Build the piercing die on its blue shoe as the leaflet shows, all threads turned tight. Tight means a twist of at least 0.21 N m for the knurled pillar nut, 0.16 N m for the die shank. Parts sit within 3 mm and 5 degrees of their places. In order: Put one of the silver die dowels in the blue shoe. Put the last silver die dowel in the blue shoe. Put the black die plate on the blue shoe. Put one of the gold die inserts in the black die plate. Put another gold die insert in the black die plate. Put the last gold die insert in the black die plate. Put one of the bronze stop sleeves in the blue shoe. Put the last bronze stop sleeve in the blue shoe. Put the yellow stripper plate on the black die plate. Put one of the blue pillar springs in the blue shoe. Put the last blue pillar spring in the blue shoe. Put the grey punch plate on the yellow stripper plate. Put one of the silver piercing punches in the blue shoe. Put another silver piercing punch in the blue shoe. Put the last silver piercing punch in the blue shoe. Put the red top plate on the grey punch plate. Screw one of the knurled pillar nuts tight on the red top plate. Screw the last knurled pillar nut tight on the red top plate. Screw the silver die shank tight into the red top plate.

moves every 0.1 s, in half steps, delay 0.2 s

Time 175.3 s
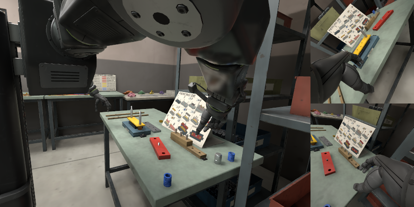C510 R545543372465590526561500579039t512514605i520565605m505565605r492533555l482533550e512480281 L410560497501600501401501489066t512500605i520422605m505421605r492466555l482467550e331479465

B501462537
B501469530
B500477523
B500485515
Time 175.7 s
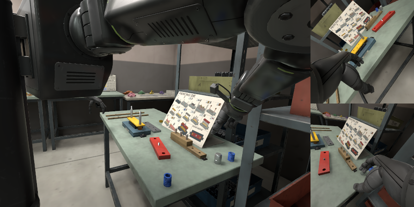C510 R556544375462590522551500586039t512514605i520565605m505565605r492533555l482533550e533480280 L408560483500600501402500478066t512500605i520422605m505421605r492466555l482467550e333479442

B500493507
hold
hold
hold
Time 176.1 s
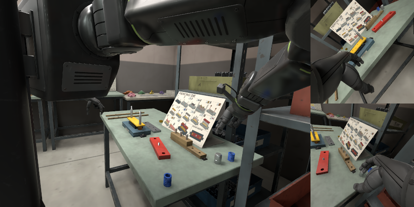C510 R558543376462590521549500587039t512514605i520565605m505565605r492533555l482533550e539480281 L407560480500600501403501475066t512500605i520422605m505421605r492466555l482467550e333479437

hold
hold
hold
hold
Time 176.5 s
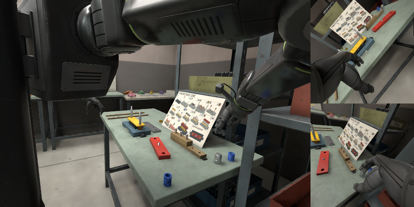C510 R558543376462590521549500587039t512514605i520565605m505565605r492533555l482533550e538480281 L407561480500600501403501475066t512500605i520422605m505421605r492466555l482467550e333479437

hold
R504510507500506500500
R510522514500516500500
R521540526500526498500
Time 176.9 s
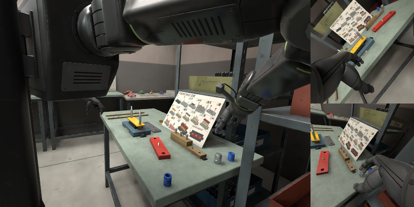C510 R558544377462590521549500587039t512514605i520565605m505565605r492533555l482533550e539480281 L407561480500600501403501475066t512500605i520422605m505421605r492466555l482467550e333479437

R527550533500534498500
R531558540500538498500
R530560544500542498500
R530562544500542498500
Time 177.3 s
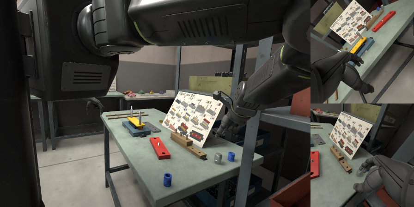C510 R562552382467591527564501577039t512514605i520565605m505565605r492533555l482533550e544480287 L407561480500600501403501475066t512500605i520422605m505421605r492466555l482467550e333479437

R530560546500542498500
R534556545501544498500
R536552547501544498500
R540550546501544498500
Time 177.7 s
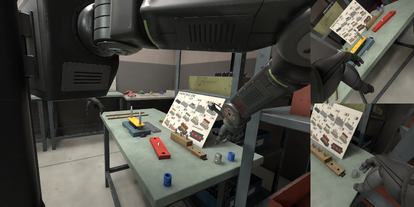C510 R568562390475591533581501559039t512514605i520565605m505565605r492533555l482533550e551482299 L407561480500600501403501475066t512500605i520422605m505421605r492466555l482467550e333479437

R543546547501544498500
R547540546500544498500
R550532545500546498500
R557520546500546498500
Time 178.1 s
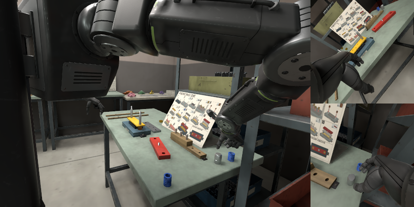C510 R576571398484591539593501537039t512514605i520565605m505565605r492533555l482533550e554489311 L407561480500600501403501475066t512500605i520422605m505421605r492466555l482467550e333479437

R561510547500544498500
R564504542500540498500
R560506534498532500500
R541514523500524500500
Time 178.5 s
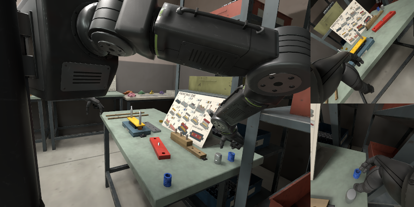C510 R586574406495591541599500512039t512514605i520565605m505565605r492533555l482533550e556494322 L406561480501600501403501475066t512500605i520422605m505421605r492466555l482467550e333479437

R524520513500516498500
R507518504
hold
hold
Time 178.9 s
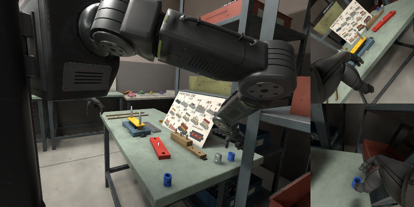C510 R592577410500591541600500501039t512514605i520565605m505565605r492533555l482533550e555497329 L407561480500600501403501475066t512500605i520422605m505421605r492466555l482467550e333479437

R500500498500500500500
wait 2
R502512500
R502526500
R502538500
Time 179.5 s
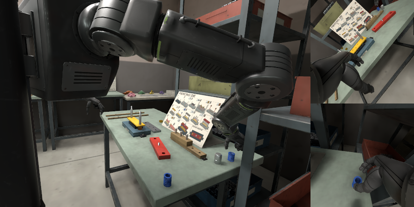C510 R592577410500591541600500501039t512514605i520565605m505565605r492533555l482533550e555497329 L407561480500600501403501475066t512500605i520422605m505421605r492466555l482467550e333479437

R500542500e493520522
R500538498
R500530498
R500518498
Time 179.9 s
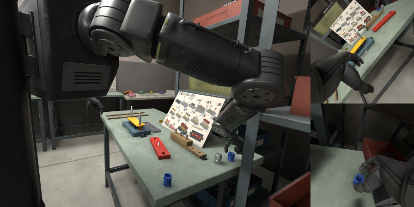C510 R592584410500591541600500501039t512514605i520565605m505565605r492533555l482533550e554501332 L407561480500600501403501475066t512500605i520422605m505421605r492466555l482467550e333479437

hold
hold
hold
Rt500503500i500497500m500497500
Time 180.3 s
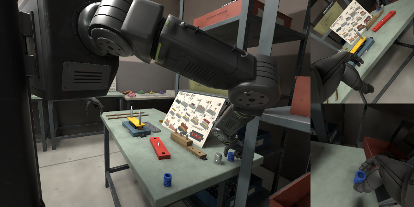C510 R592587410500591541600500501039t512514605i520565605m505565605r492533555l482533550e554502333 L407561480500600501403501475066t512500605i520422605m505421605r492466555l482467550e333479437

Rt500505500i500495500m500495500
Rt500505500i500495500m500495500
Rt500505500i500495500m500495500
Rt500505500i500495500m500495500
Ri500495500m500495500
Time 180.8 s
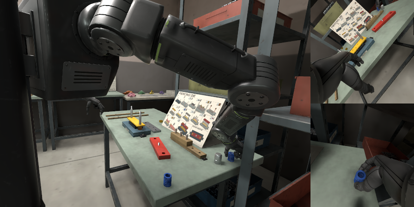C510 R592587410500591541600500501029t512518605i520559605m505560605r492533555l482533550e554502333 L407561480500600501403501475066t512500605i520422605m505421605r492466555l482467550e333479437

Rt500505500i500495500m500495500
Rt500502500i500499500m500499500
Rt501507498i500498499m500498499
Rt501512497i499496499m500496498r500500498l500500498
R500496498m500495498
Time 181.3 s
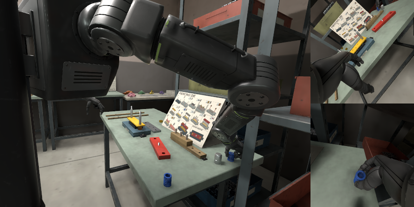C510 R592587410500591541600500501023t512520605i520556606m505557606r492533555l482533550e554502333 L407561480500600501403501475066t512500605i520422605m505421605r492466555l482467550e333479437

R500484498i499494499m500494498r500500497l501500498
R496466499500498502500i499493498l501501498
R482446509500494502500r500500498
R464432519500490500500t501511497i499494498r500500498l500500498
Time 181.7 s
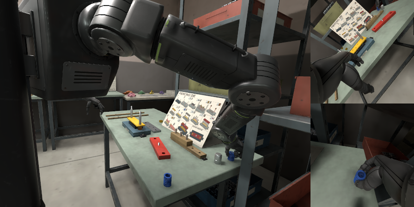C510 R592585410500591541600500501022t513522604i520556606m505556605r492533552l482534547e554501332 L407561480500600501403501475066t512500605i520422605m505421605r492466555l482467550e333479437

R437432538500482500500e510468500
R416436552500476500500r500500498l500500498e508472508
R403442559500472500500e507476519
R398446563500472500500r500501498l500501498e504482526
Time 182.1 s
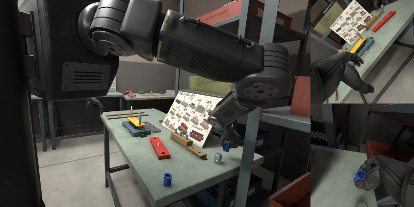C510 R583574416496591540600500510022t513522604i520555605m505556605r492533550l482534545e556496331 L407561480500600501403501475066t512500605i520422605m505421605r492466555l482467550e333479437

R398446563500472502500e503484528
R398446563500472502500e501484539
R398444563500470502500e500486541
R398446563500470500500r500501499e499484546
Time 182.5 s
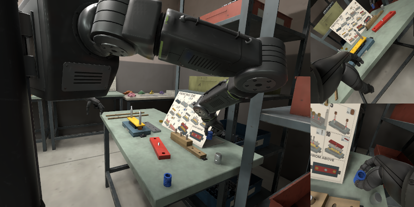C510 R566564427489591539597500526022t513522604i520555605m505556605r492534549l482535543e556493336 L407561480500600501403501475066t512500605i520422605m505421605r492466555l482467550e333479437

R396446563500470500500e497484552
R396450563500472500500e494484559
R396454563500472500500e490486566
R394458564500472502500e486486569
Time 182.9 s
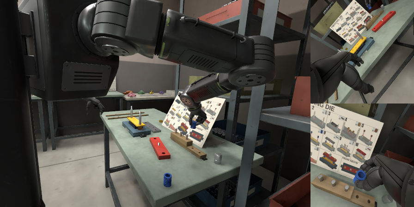C510 R548556438483592536591500542022t513522604i520555605m505556605r492535548l482535543e556490344 L407561480500600501403501475066t512500605i520422605m505421605r492466555l482467550e333479437

R392462564500470502500e482486575
R391466566500470502500r500501499e476490578
R391472566500470500500e470494580
R391476566502472500500e465498581
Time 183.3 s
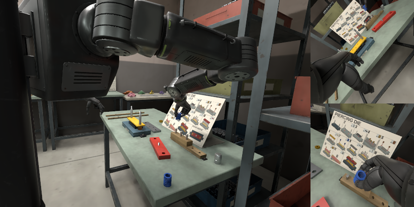C510 R529549450476592533582501557022t513522604i520555605m505556605r492535548l482535543e553488357 L407561480500600501403501475066t512500605i520422605m505421605r492466555l482467550e333479437

R391480566502472500500e459496582
R389482567502472501500e453496584
R389484567500472502500e447496583
R389484567500472500500e442498581
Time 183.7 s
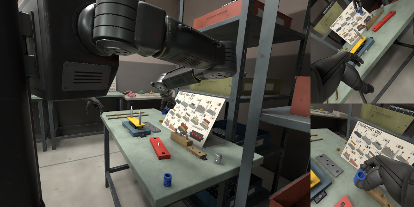C510 R510546462472592528571501570022t513522604i520555605m505556605r492536547l482535543e547487371 L407561481500600501403501475066t512500605i520422605m505421605r492466555l482467550e333479437

R389484567500472500500e437496578
R390484564502472500500e432496575
R402486560502474501500e435498564
R416490550502478501500e439498554
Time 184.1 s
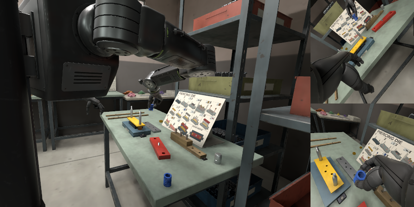C510 R491544474467592523559501581022t513522604i520555605m505556605r492536547l482535543e536486385 L407561481500600501403501475066t512500605i520422605m505421605r492466555l482467550e333479437

R443506535502484500500e452508539
R467520518
R487520505500496500500
hold
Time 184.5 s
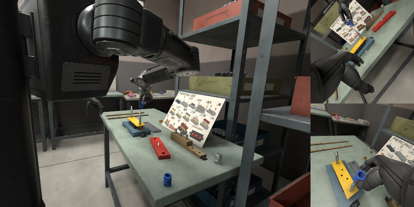C510 R479544482465592519550501587021t513522604i520555605m505556605r492536547l482535543e528487393 L407561481500600501403501475066t512500605i520422605m505421605r492466555l482467550e333479437

hold
hold
hold
R498506499499500496500
R498512500499500494500
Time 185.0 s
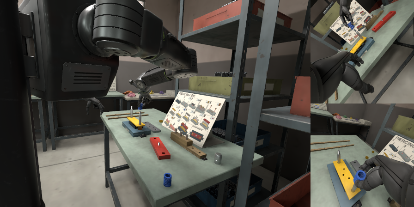C510 R479546482465592519549501587021t513522604i520555605m505556605r492536547l482535543e527488393 L407561480500600501403501475066t512500605i520422605m505421605r492466555l482467550e333479437

R498520499499500494500
R500522498t500511498
R501524496
R501524496
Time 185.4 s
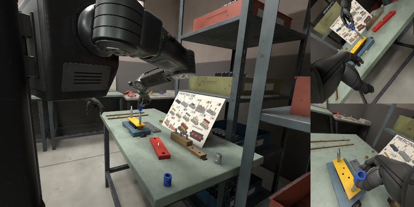C510 R478549482467593518549500587022t513522604i520555605m505556605r492536547l482535543e525489394 L407561481500600501403501475066t512500605i520422605m505421605r492466555l482467550e333479437

R501526496
R500524498
R500524498
R499526496
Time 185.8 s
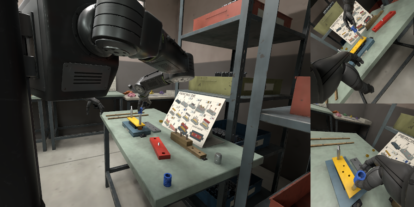C510 R479553482467593518549500587022t512522605i520555605m505556605r492536547l482535543e524492394 L407561480500600501403501475066t512500605i520422605m505421605r492466555l482467550e333479437

R501526496
R499528496e488514503
R499534496e486516503
R500538498
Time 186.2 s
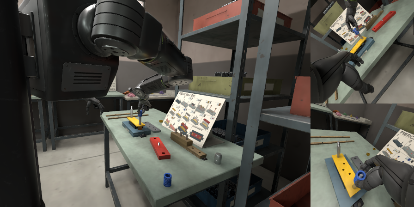C510 R479558482467593518549500587022t512522605i520555605m505556605r492536547l482535543e523495394 L407561481500600501403501475066t512500605i520422605m505421605r492466555l482467550e333479437

R500540498e485534498
R499542496e486542493
R501538496e485546491
R501532496e487540491
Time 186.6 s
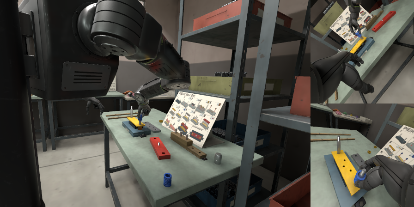C510 R479565482467593518549500587022t512522605i520555605m505556605r492536547l482535543e521500393 L407561481500600501403501475066t512500605i520422605m505421605r492466555l482467550e333479437

R499524496e488534493
R500516498e488526495
R500508498t502511497i500495499m500494498e491518496
Re494508500
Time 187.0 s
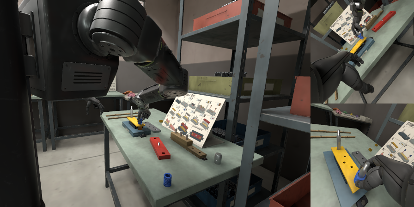C510 R479570482467593518549500587022t511522605i520555605m505556605r492536547l482535543e519506392 L407561481500600501403501475066t512500605i520422605m505421605r492466555l482467550e333479437

hold
hold
Rt501506499i499498500m500497499 L514500482t500495500i500506500m500506500
Rt499500500i499500500m499500500 L533502465498502499500t500489500i500512500m500511500
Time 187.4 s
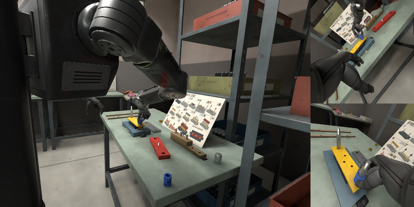C510 R479571482467593518549500587021t512522605i521555605m506556605r492536547l482535543e519507392 L407561480500600501403501475066t512500605i520422605m505421605r492466555l482467550e333479437

Rt500499500i500501500m500501500 L553504441494504500500t500489500i500512500m500512500
Rt500498500i500502500m500502500 L570506427491506498500t500490500i500505500m500505500
R501500496t501498500i500502500m501502500 L582508414491506498500t500497500i500503500m500504500
R505498495t501497500i500503500m500503500 L586508408491506496500t500497500
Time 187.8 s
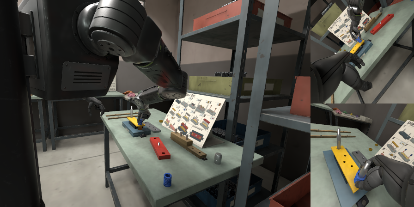C510 R478571482467593518549500587025t511520605i520557606m505558606r492536547l482535543e519507392 L414562473501600498403500477044t512489605i520434605m505433605r492466555l482467550e335479440

R519492487t501493500i500508500m500507500r500500502l500500501 L590508405489506497500t501494499i500505500m500505499
R537482474t500494500r500499503l501498503 L590508405489506497500t500499500i500501500m500501500
R561472454500498498500t500496500r500498506l500498505 L590508405489506499500t501493499i500504500m500504500
R574464434500494500500l500499503e587472443 L590508405491504498500t500502500i500498500m500499500
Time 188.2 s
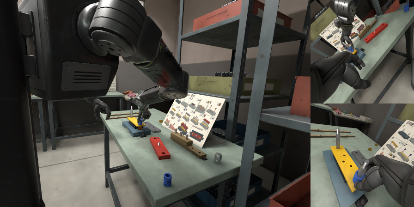C510 R481570481467593518549500587037t512514605i520563606m505564606r492535549l482534544e522507390 L429564457502600492402500480036t513485604i520437605m505436605r492466555l482467550e342480450

R580460416500490500500r500500503e596466429 L590508405491504496500m500499500
R579460402500488500500r500500502l500500501e597460416 L590508407489504497500e592548564
R575460395500486500500e590458407 L588510408489506497500i500499500e598556556
R572460393500484500500r500500502e582454401 L586510408489506499500
